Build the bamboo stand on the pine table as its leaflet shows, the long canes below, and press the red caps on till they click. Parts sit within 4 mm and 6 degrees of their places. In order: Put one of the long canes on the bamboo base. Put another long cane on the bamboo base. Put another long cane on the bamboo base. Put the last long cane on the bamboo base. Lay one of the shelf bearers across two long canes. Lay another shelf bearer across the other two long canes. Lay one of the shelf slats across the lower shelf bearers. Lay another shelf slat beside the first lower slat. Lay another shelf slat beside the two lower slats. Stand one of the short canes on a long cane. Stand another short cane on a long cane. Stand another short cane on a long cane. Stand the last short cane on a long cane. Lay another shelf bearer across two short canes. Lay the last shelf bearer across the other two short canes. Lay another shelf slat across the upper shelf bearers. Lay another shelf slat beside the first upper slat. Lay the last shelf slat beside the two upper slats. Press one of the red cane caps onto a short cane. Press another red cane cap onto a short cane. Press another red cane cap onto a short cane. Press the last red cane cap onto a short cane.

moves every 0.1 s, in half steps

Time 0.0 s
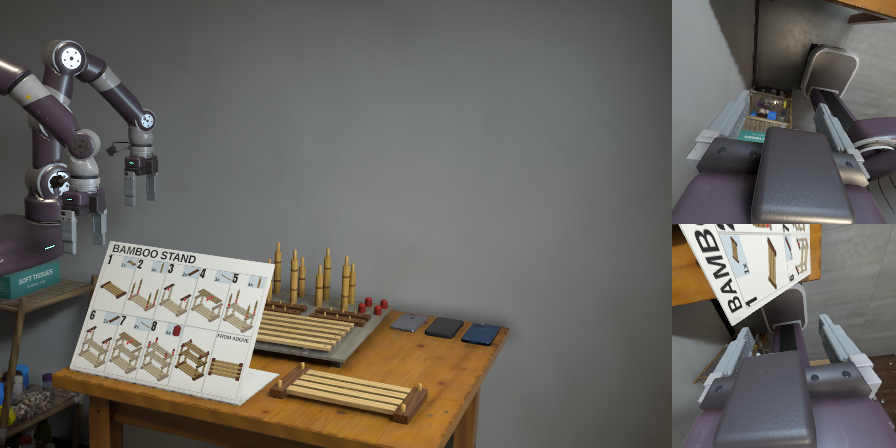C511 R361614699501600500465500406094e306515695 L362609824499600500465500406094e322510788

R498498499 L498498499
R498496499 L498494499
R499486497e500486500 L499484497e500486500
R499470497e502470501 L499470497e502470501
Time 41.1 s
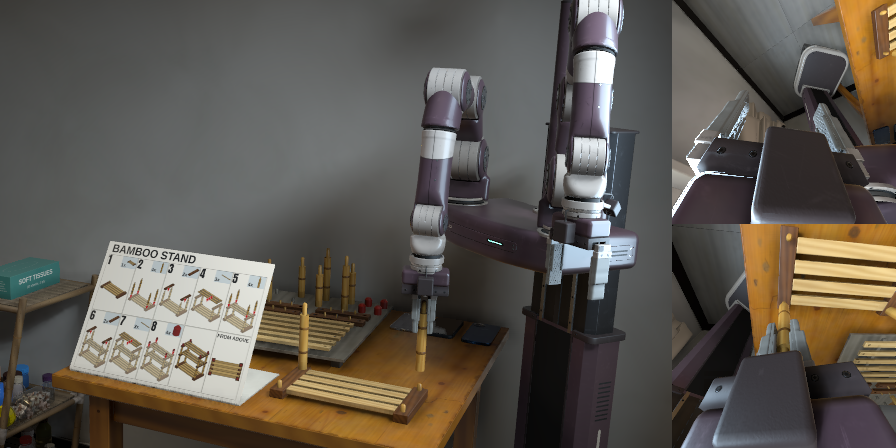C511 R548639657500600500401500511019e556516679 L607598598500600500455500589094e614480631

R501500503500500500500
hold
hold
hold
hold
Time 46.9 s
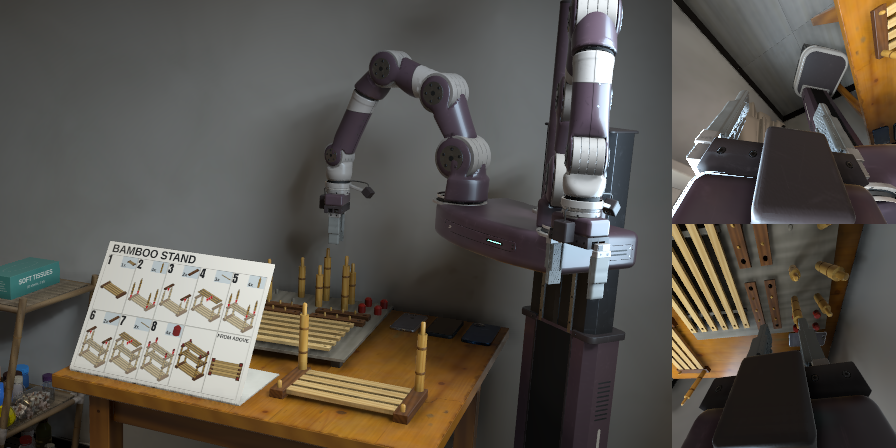C511 R502623790500600499523501597040e532507767 L607598598500600500455500589094e614480631

R478518609504540500500
R478516603503538499500
R482514587502532501500
R487510568502524501500
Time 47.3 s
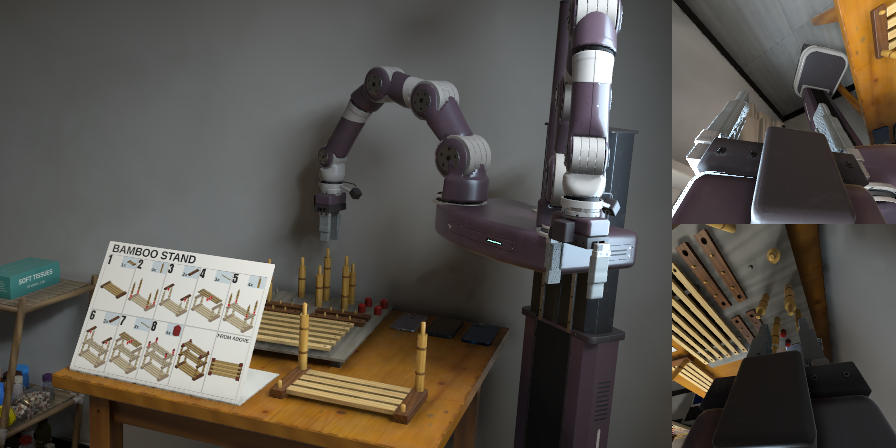C511 R498627811500600499549501587040e530517779 L607598599500600500455500589094e614480631

R494504538504514501500
hold
hold
hold
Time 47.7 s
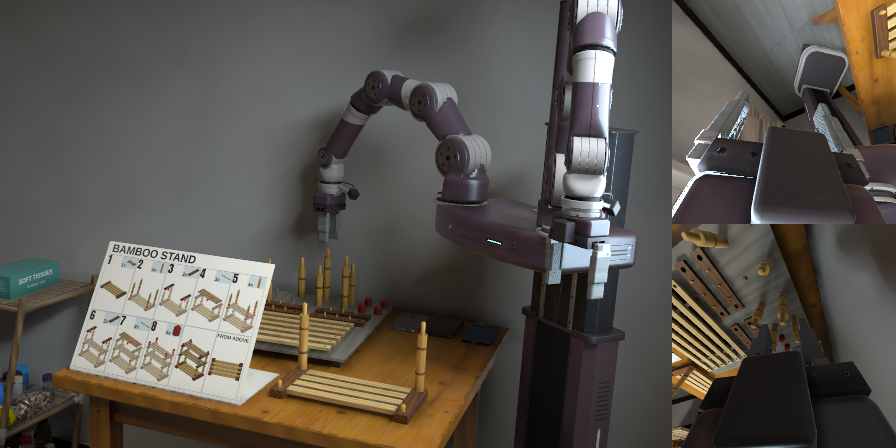C511 R498627816500600500554500584040e529519781 L607598598500600500455500589094e614480631

R500498500500500500500
hold
R500502500
R501510496
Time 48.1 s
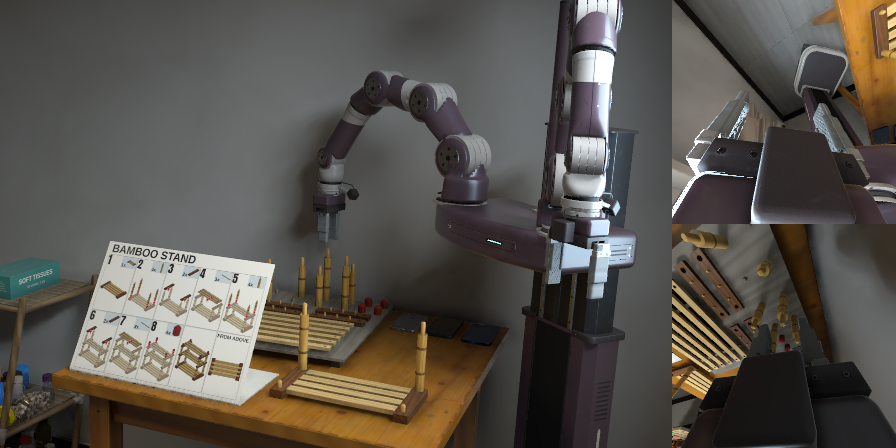C511 R497628816500600500554500584040e529519781 L607598599500600500455500589094e614480631

R501516496502500501500
R501518498
R501526498
R501540498
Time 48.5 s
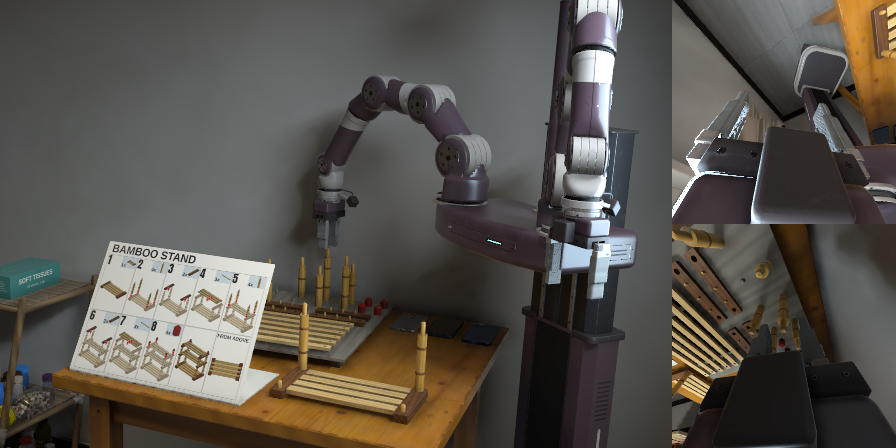C511 R497634816500600501554500584040e528522782 L607598599500600500455500589094e614480631

R501550498
R503554499
R503554499
R501552498
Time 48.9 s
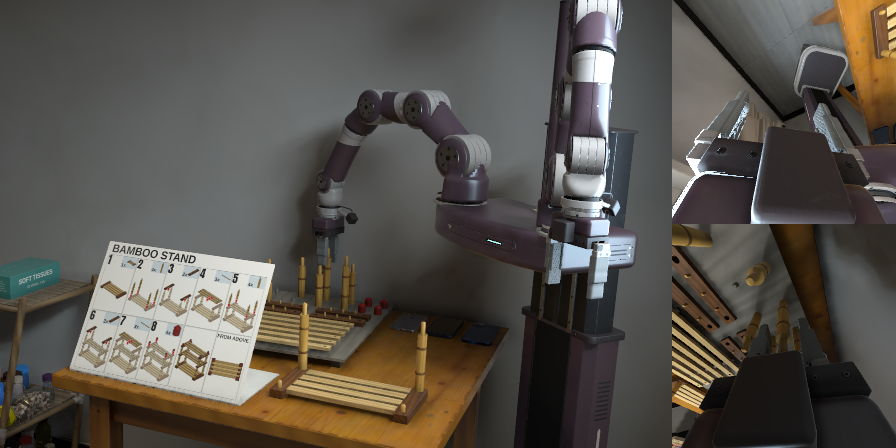C511 R497646816500600500554500584040e526531784 L607598599500600500455500589094e614480631

R501542498
R501522498
R503508499
R503500499
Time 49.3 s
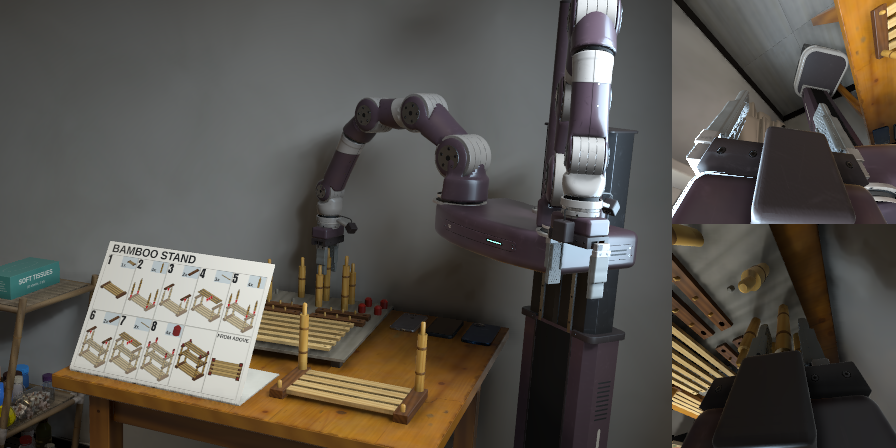C511 R497651816500600501554500584040e525537786 L607598599500600500455500589094e614480631

hold
R501496498500500500460
R501498498
hold
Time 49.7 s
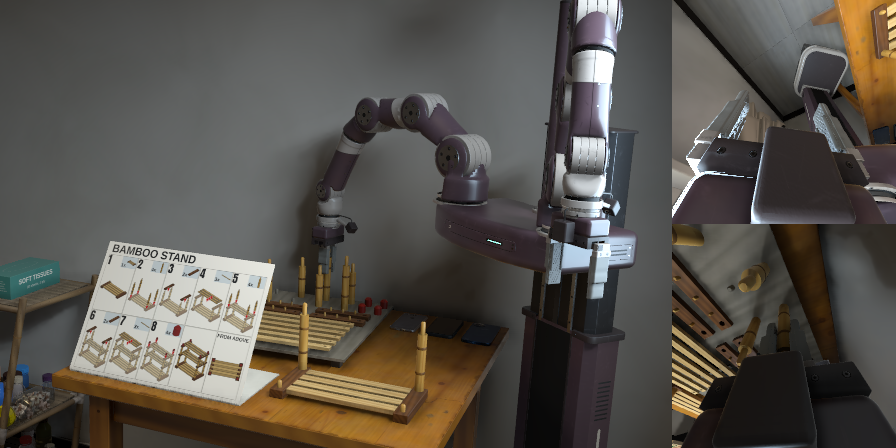C511 R497651816500600500554500584019e525536786 L607598599500600500455500589094e614480631

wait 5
R503498497
hold
hold
hold
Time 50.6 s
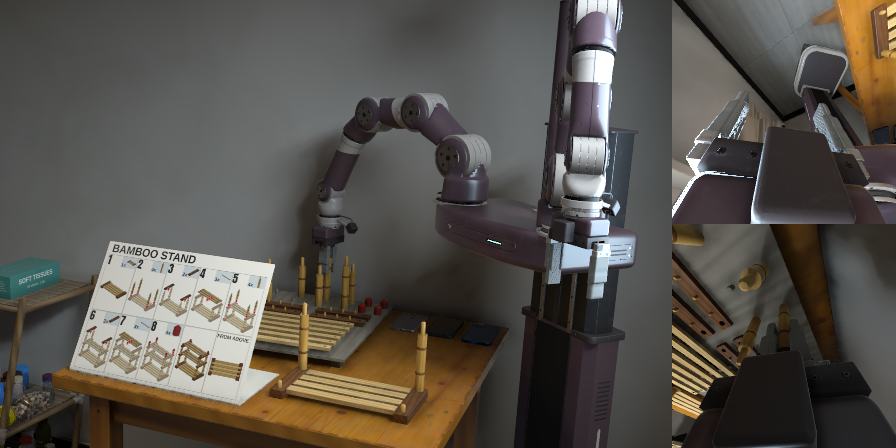C511 R497651815500600501554500584019e525536785 L607598599500600500455500589094e614480631

R501472498
R501444498
R503418499
R503404497
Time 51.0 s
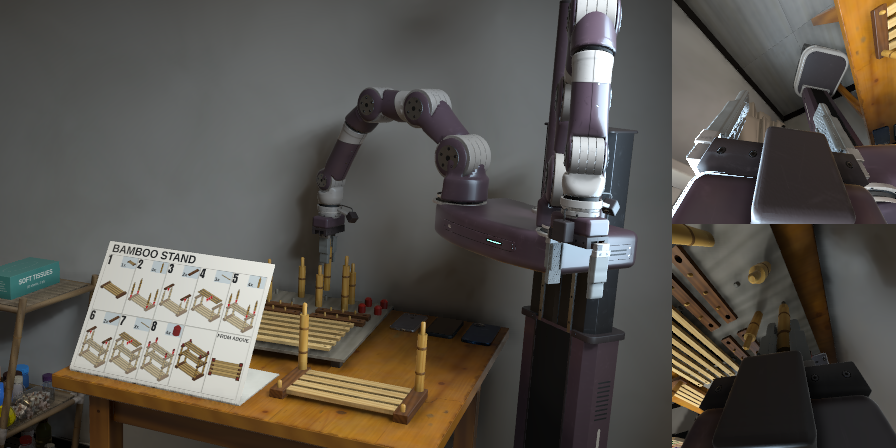C511 R497640815499600501554499584019e527528783 L607598599500600500455501589094e614480631

R504396491500498500500
R505402476498492499500
R511422449498484499500
R519446420499476497500
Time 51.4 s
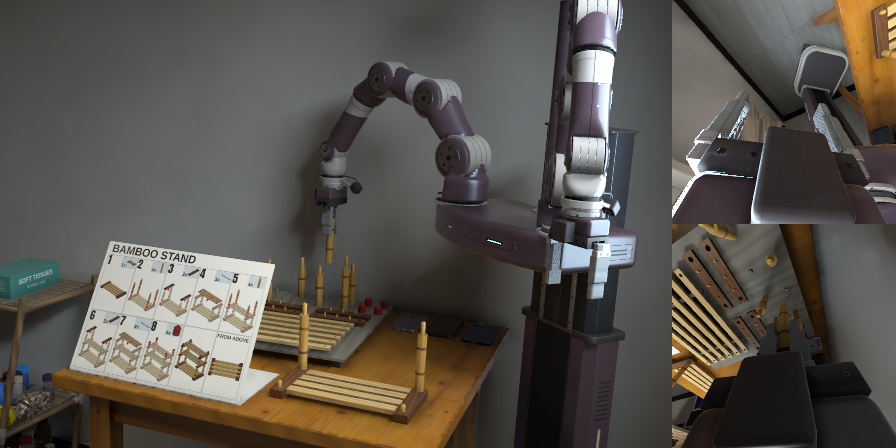C511 R498622812499600501550499586019e532512776 L607598599500600500455501589094e614480631

R525470400499470497500
R526488392498466499500
R526500392498466499500
R526508392498466499500
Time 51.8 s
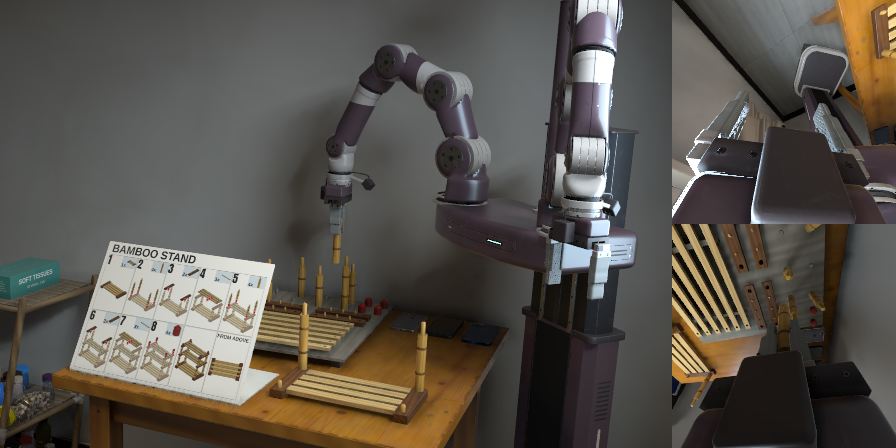C511 R503617788499600502527499596019e535502763 L607598598500600500455501589094e614480631

R526510392498466499500
R526510392498466499500
R526510392498466499500
R526510392498466499500
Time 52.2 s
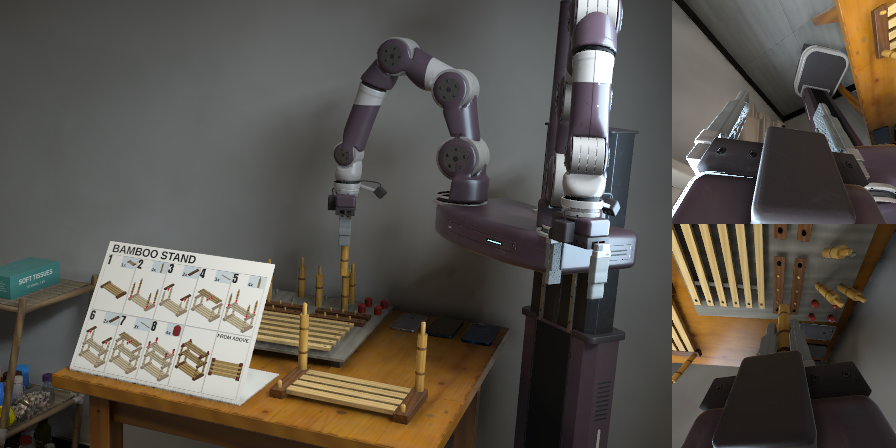C511 R508620765500600502502498600019e535499751 L607598598500600500455501589094e614480631

R526512390498466499500
R526512392498466499500
R526510392496466499500
R526510392496466499500
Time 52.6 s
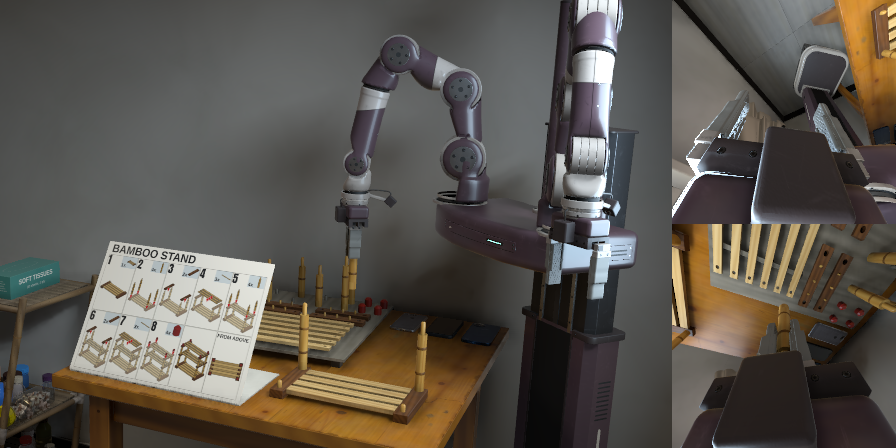C511 R513622742500600502477498597019e535498738 L607598598500600500455501589094e614480631

R526510392496466500500
R526510392497466501500
R527512393498466499500
R527512393496466499500
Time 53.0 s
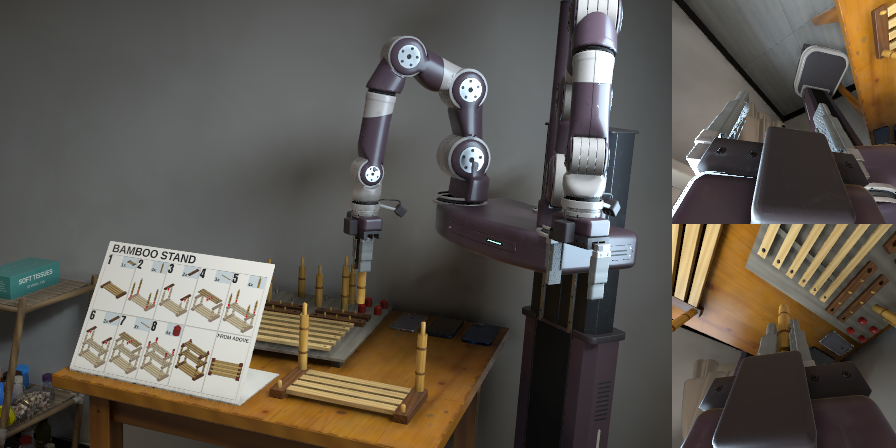C511 R518625719499600502453498588019e536500722 L607598598500600500455501589094e614480631

R526512390496466499500
R526510390496466499500
R526510392498466499500e525516433 Le501500498
R525510394498466499500
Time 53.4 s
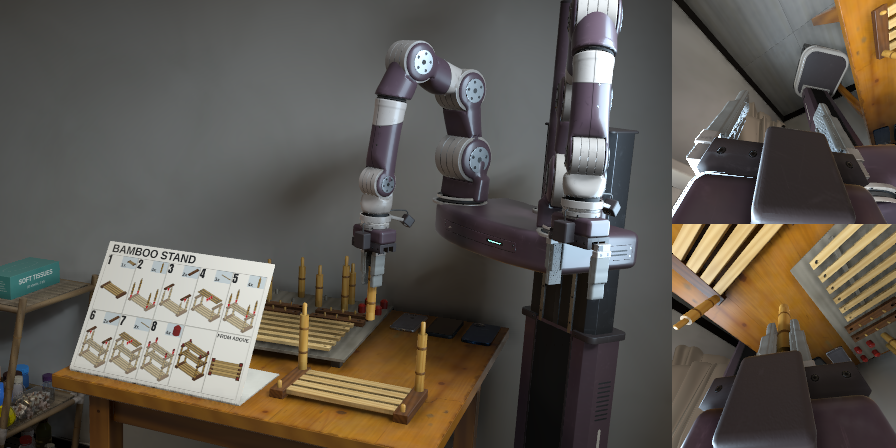C511 R522627699499600501435499576019e539503706 L607598598500600500455501589094e614480631

R526510392496466499500
R527512393496466499500
R526512392496466499500
R526510392497466497500
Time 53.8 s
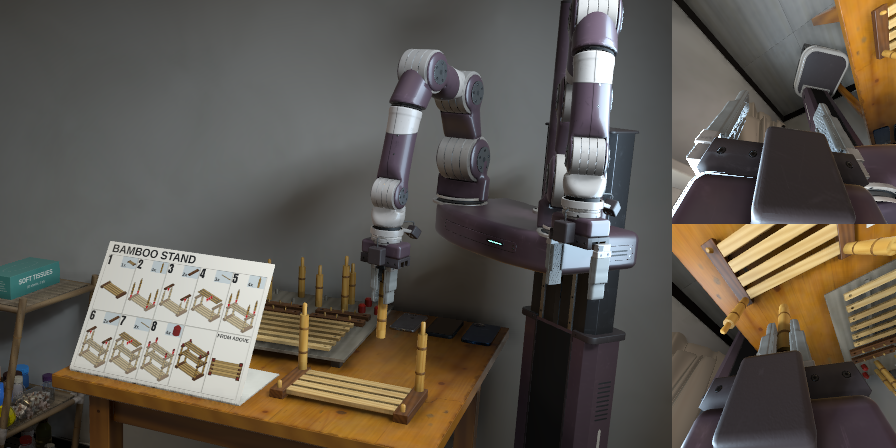C511 R528630673499600501416499555019e544508692 L607598598500600500455500589094e614480631

R526510392499466497500
R526510392498466499500
R527510395496466499500
R526510397496466499500
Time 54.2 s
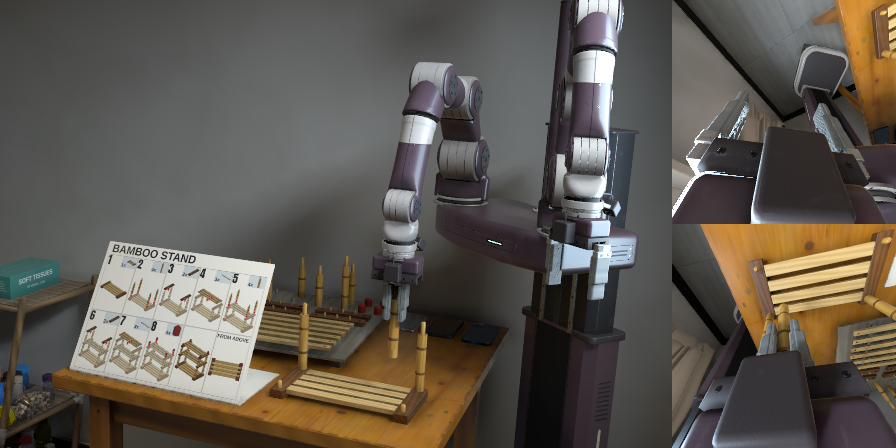C511 R533632649500600501405499532019e549514680 L607598598500600500455500589094e614480631

R525512400498468499500
R522516408498470499500
R516528435496478499500
R509538465496488499500
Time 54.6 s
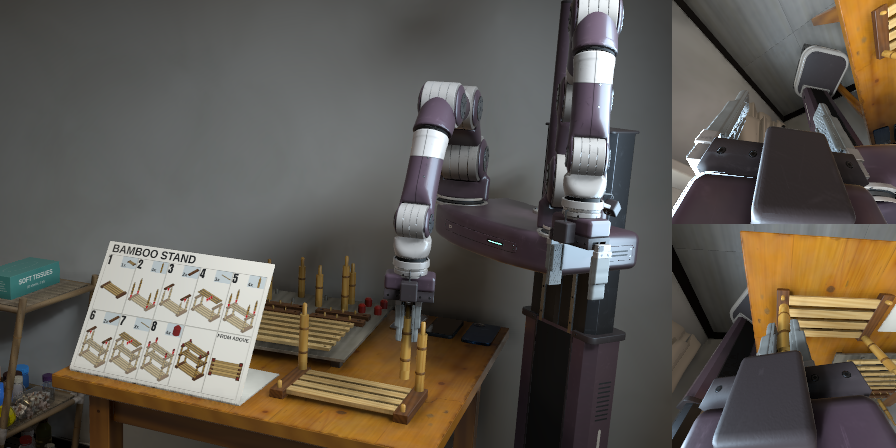C511 R537636630500600501401500512019e552524670 L607598598500600500455500589094e614480631

R504526489
hold
hold
hold
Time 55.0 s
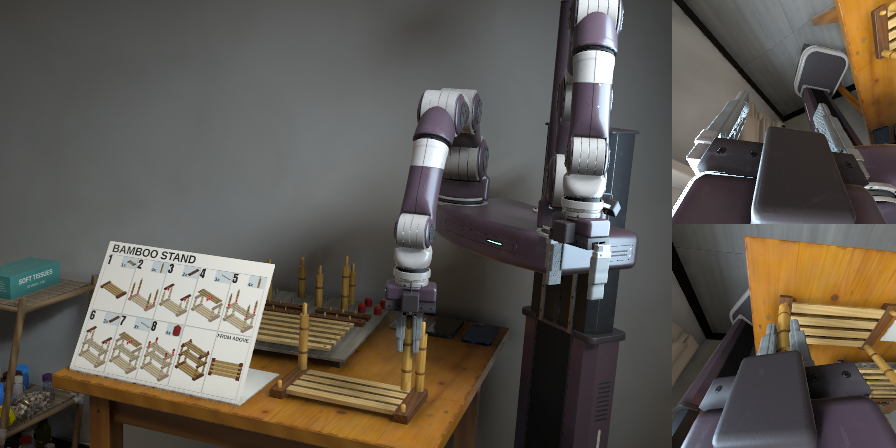C511 R538640629500600500401500510019e552527669 L607598598500600500455500589094e614480631

hold
hold
hold
R499500504
hold
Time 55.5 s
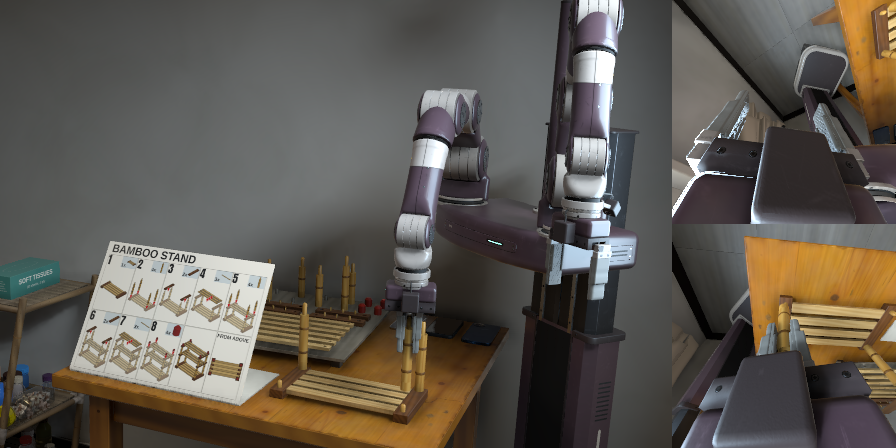C511 R538640629500600500401500510019e552527669 L607598598500600500455500589094e614480631

hold
hold
R500512511499500502500
R499526519
R499530519499500502500
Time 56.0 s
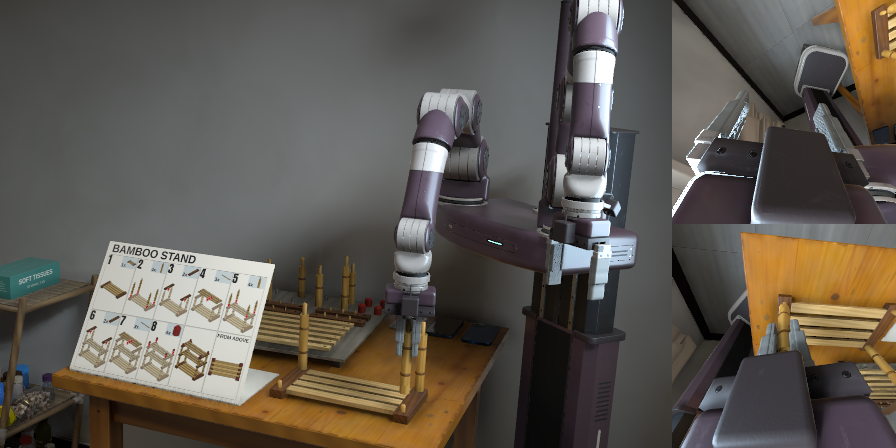C511 R538642630500600500401500510019e552529668 L607598598500600500455500589094e614480631

R500526513
R502524507
R501520503
R499516502
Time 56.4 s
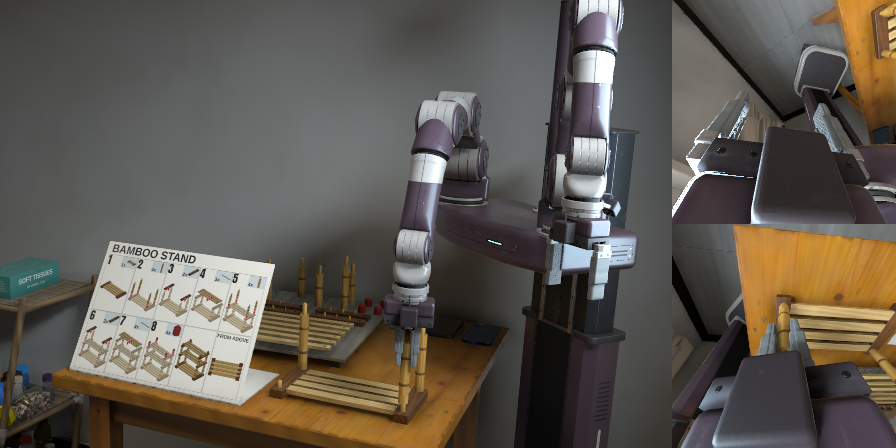C511 R537648632499600500401499510019e551533667 L607598598500600500455500589094e614480631

R501516503
R501518503
R499518502
R499510502
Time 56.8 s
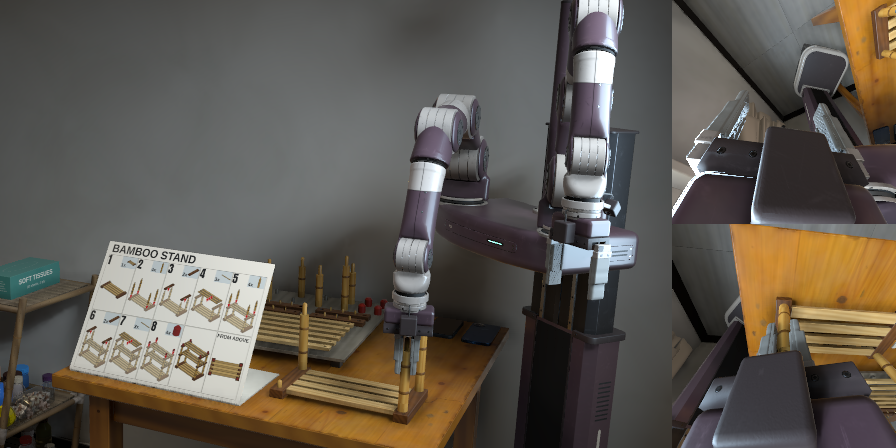C511 R537653632499600500401499510019e551536666 L607598598500600500455500589094e614480631

R499500502499500502500
hold
hold
R499502502500500500521
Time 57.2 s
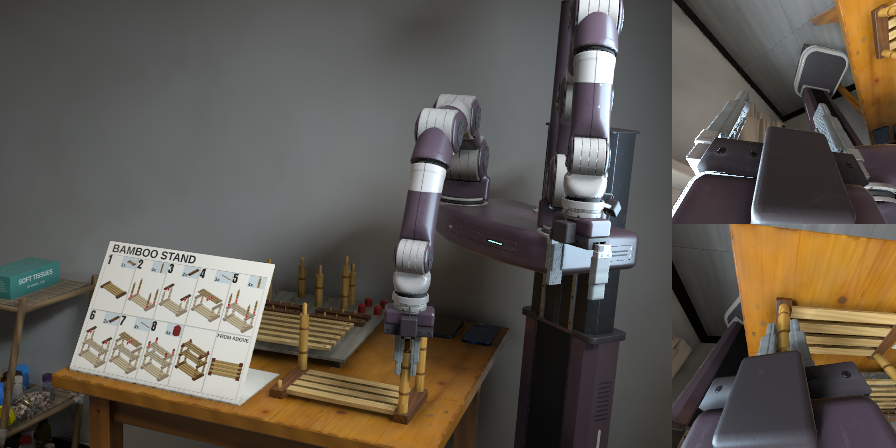C511 R538653632499600500401499510019e551536666 L607598598500600500455500589094e614480631

hold
hold
hold
R501492503
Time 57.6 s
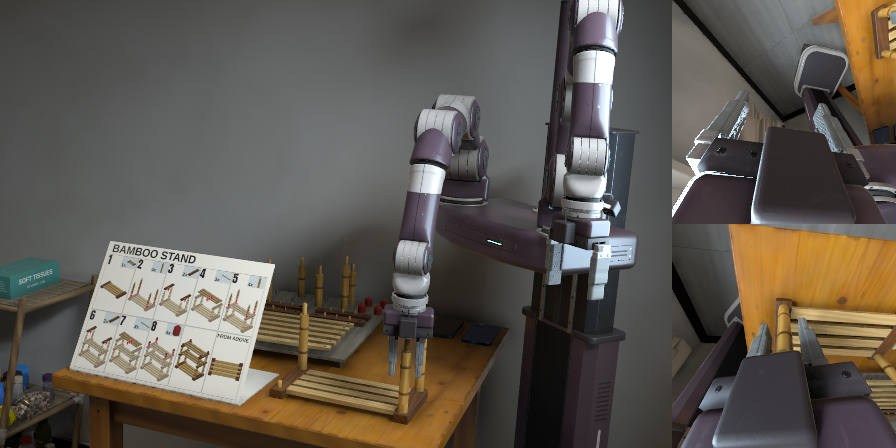C511 R537653632499600500401499510040e551537666 L607598598500600500455500589094e614480631

R501470503
R501446503
R501430503
R502424505
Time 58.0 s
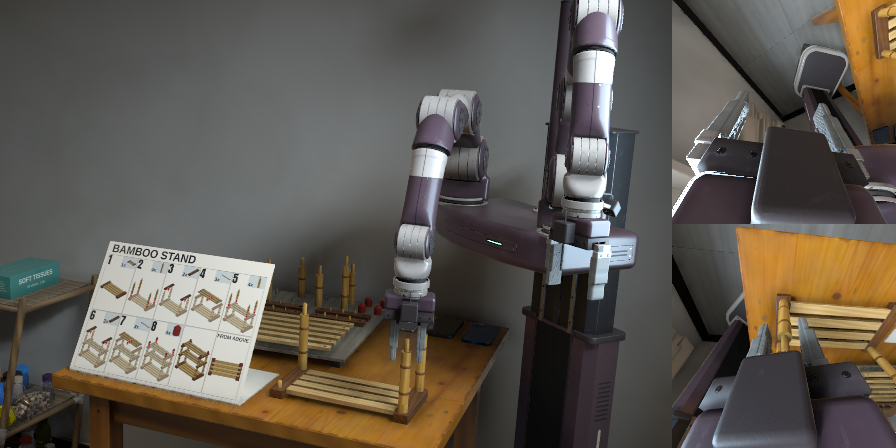C511 R537643632499600499401499510040e552528669 L607598598500600500455500589094e614480631

R498424516500506500500
R490430533500512500500
R479448561501522503500
R470466585500534504500
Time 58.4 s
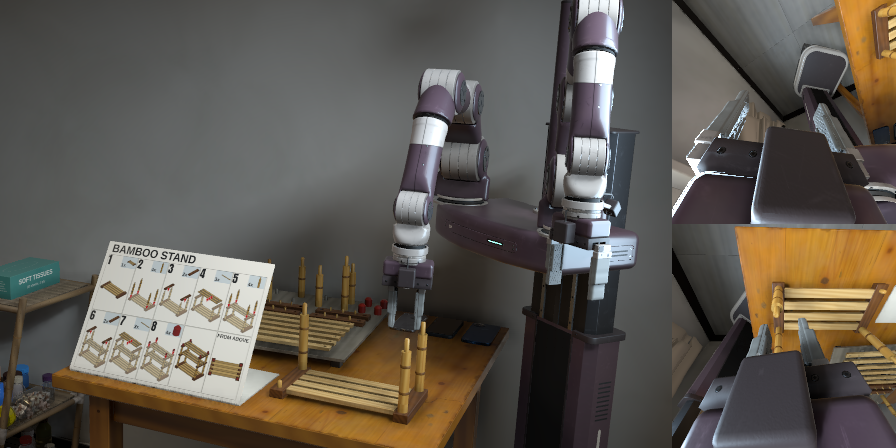C511 R535629639498600499402498519040e552515677 L607598598500600500455500589094e614480631

R466474596500538504500
R465478598500538504500
R468482597500538504500
R467482599500540504500
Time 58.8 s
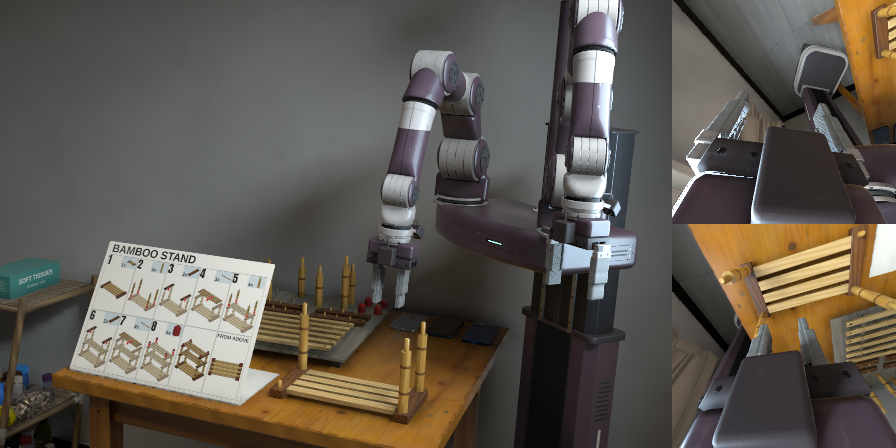C511 R528625659495600499411496546040e549506689 L607598598500600500455500589094e614480631

R467480599500540504500
R465480598500538504500
R467482599500538504500
R467482599500540504500
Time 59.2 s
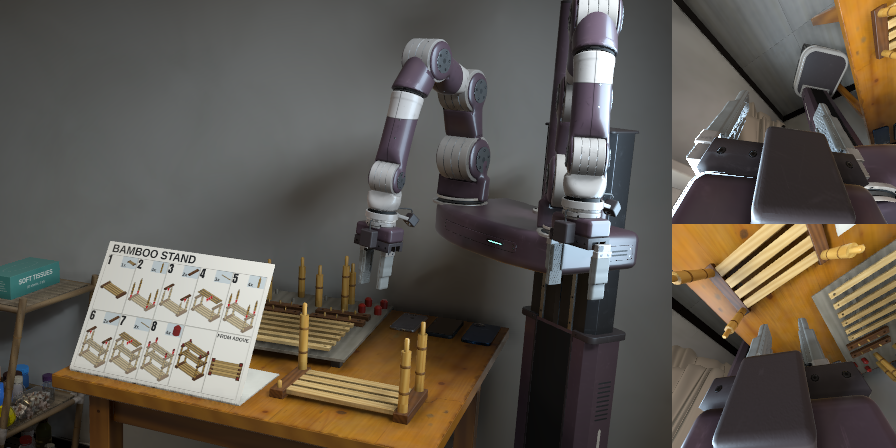C511 R521621679492600499428494569040e546500701 L607598598500600500455500589094e614480631

R467484599500540504500
R469486599500538504500
R473488599500538504500
R477490596500540504500
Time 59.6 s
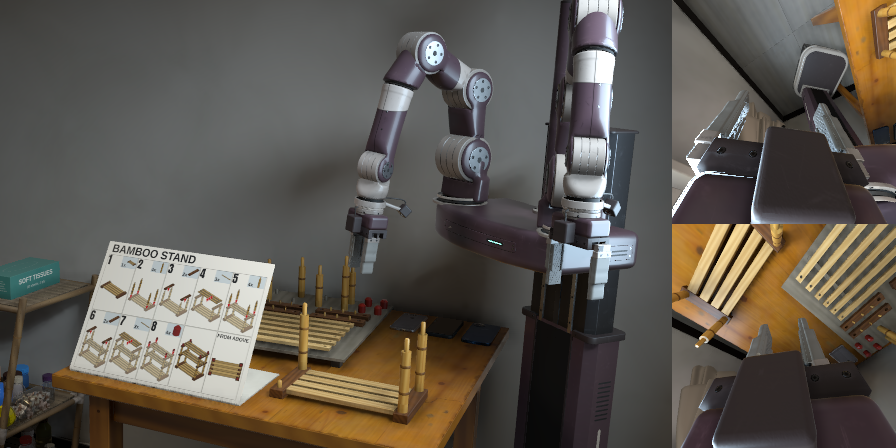C511 R515618700489599501451494587040e544497714 L607598598500600500455500589094e614480631

R480492597502540505500
R482496598502538505500
R484500599500538504500
R487500598500540504500
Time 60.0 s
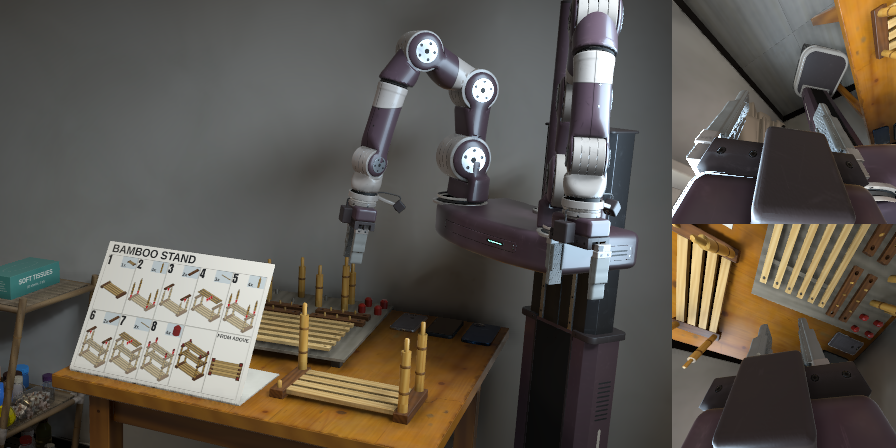C511 R511618721487599503478494597040e544496725 L607598598500600500455500589094e614480631

R491504597502540505500
R493506598502540505500
R496508597500538504500
R498510597500538504500
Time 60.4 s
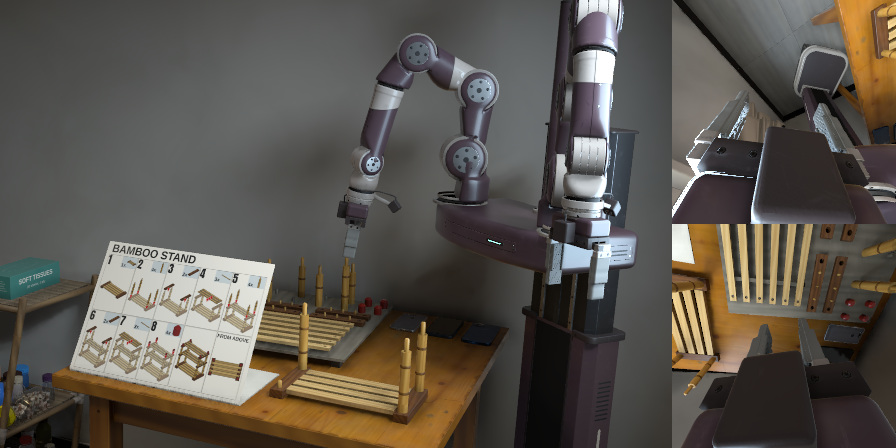C511 R510619741485599506507495600040e543498736 L607598598500600500455500589094e614480631

R498512597500540504500
R498510597500540504500
R498510597503538503500
R497510599503540503500
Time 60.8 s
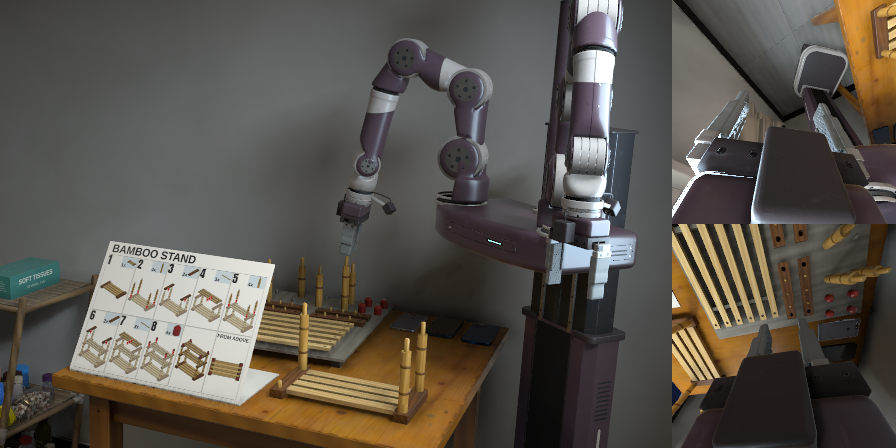C511 R510622759485598508532497595040e541501747 L607598598500600500455500589094e614480631

R498510597500540504500
R497508599500540504500
R497510599500538504500
R498510596500536504500
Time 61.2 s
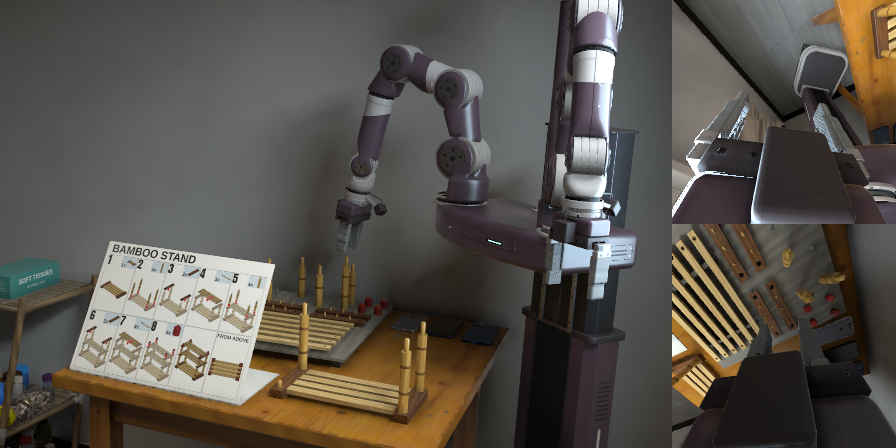C511 R509626782485598513560499580040e537504761 L607598598500600500455500589094e614480631

R499506581501532503500
R500504562501526503500e497510537 Le499500502
R499500536
R499498515502504501500
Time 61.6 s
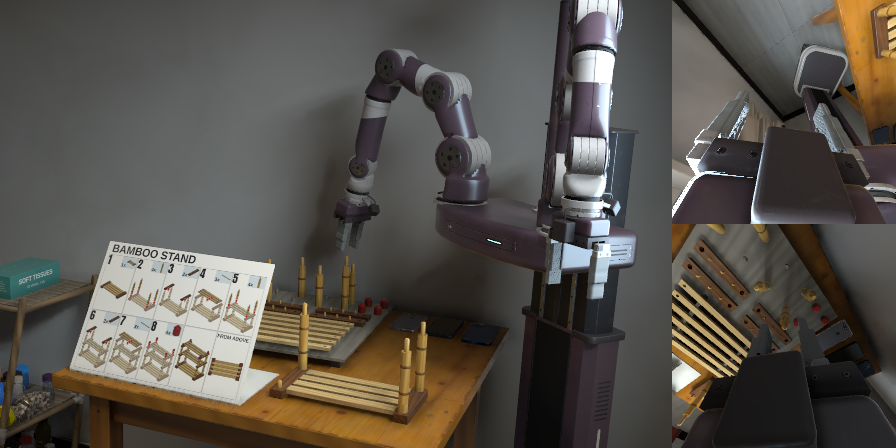C511 R510628795486598514573500568040e535506769 L607598599500600500455500589094e614480631

hold
hold
hold
hold
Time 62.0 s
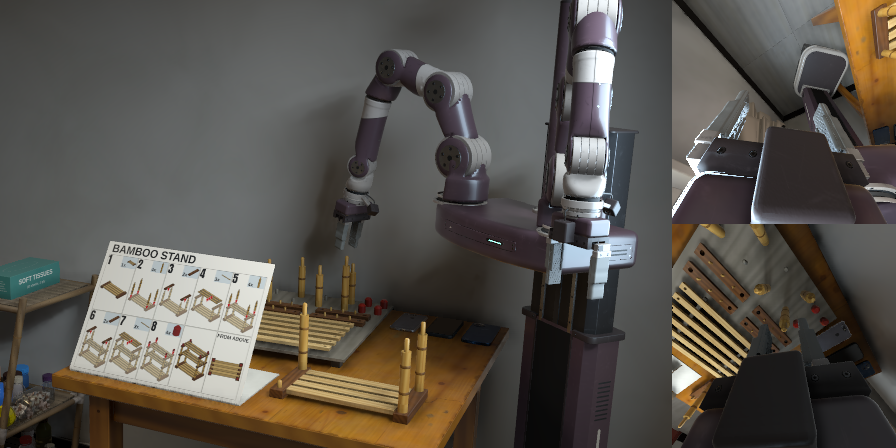C511 R509627796486598515574500568040e536506769 L607598598500600500455500589094e614480631

R500498500
hold
hold
R499504497
R498512495
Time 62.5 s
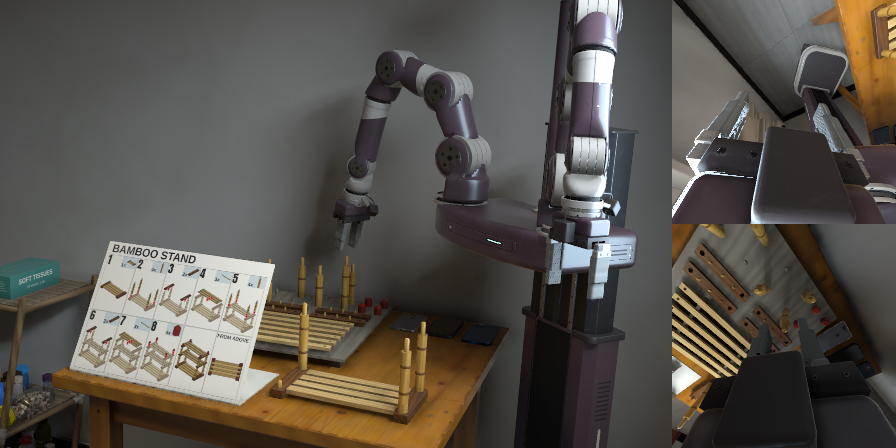C511 R509628795486598515574500568040e536507769 L607598598500600500455500589094e614480631

R500516496
R501520498
R500532500
R500546500
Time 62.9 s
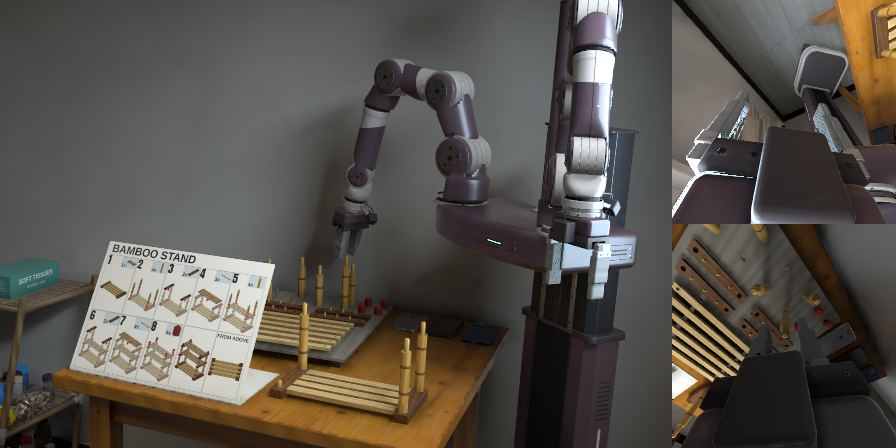C511 R509635795486598515574500568040e535512769 L607598598500600500455500589094e614480631

R501552498
R501552498
R501552498501500503500
R502550501
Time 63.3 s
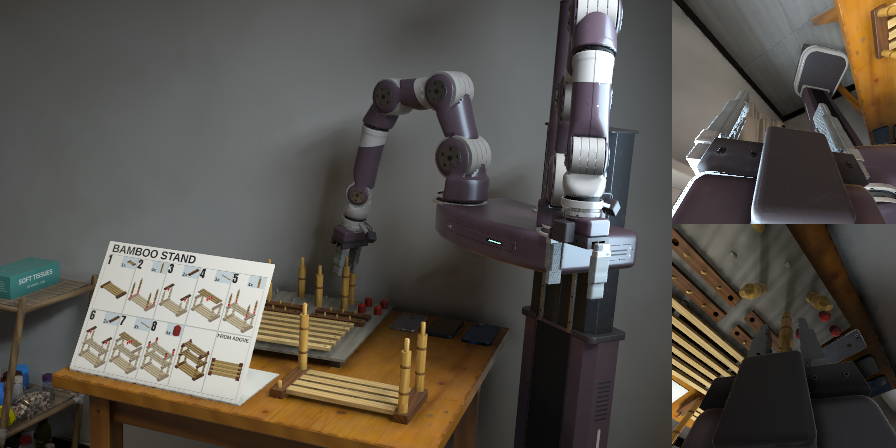C511 R509647795485598515574500568040e535524769 L607598598500600500455500589094e614480631

R502532501
R500514500
R500504500
hold
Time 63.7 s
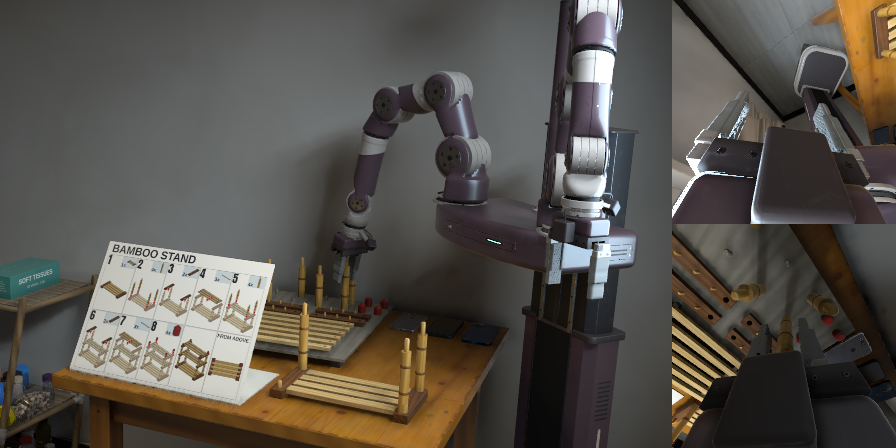C511 R509650795485598516574500568040e535529769 L607598598500600500455500589094e614480631

hold
R500498500500500500460
hold
hold
hold
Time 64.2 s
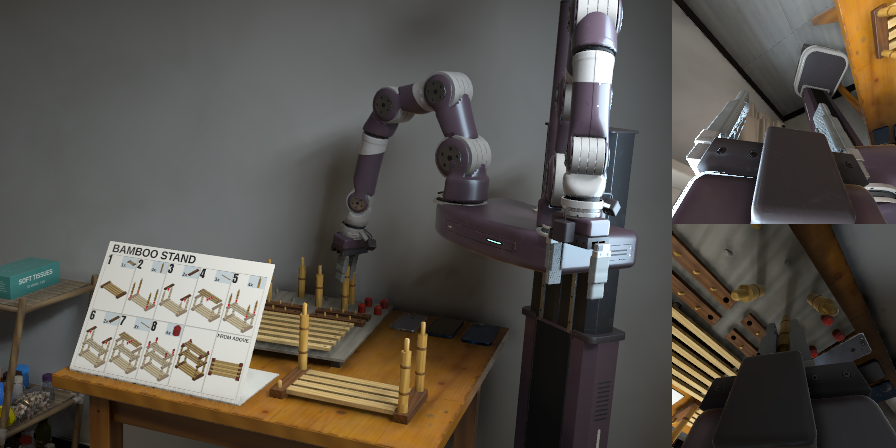C511 R509650795485598515574500568019e535529769 L607598598500600500455500589094e614480631

hold
hold
R501472498
R501444498
R500428496
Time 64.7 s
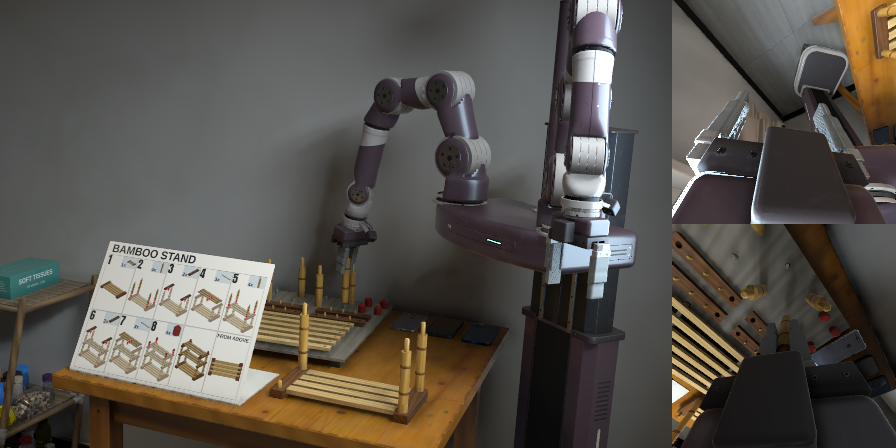C511 R509642795485598516574500567019e536523769 L607598599500600500455500589094e614480631

R498422489500498500500
R486428463500492500500
R473442434499486497500
R465458412499480497500
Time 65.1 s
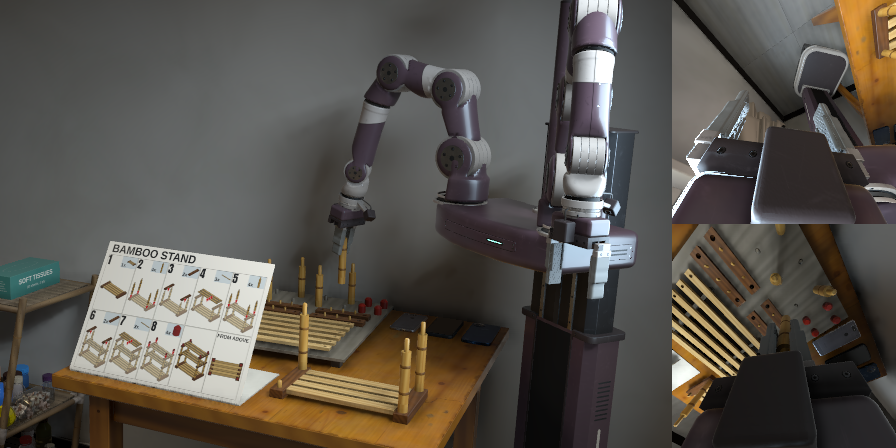C511 R504628786484598515569500573019e536509762 L607598599500600500455501589094e614480631

R461470400498476499500
R460478395497476501500
R461478393497476501500
R463478394498476499500
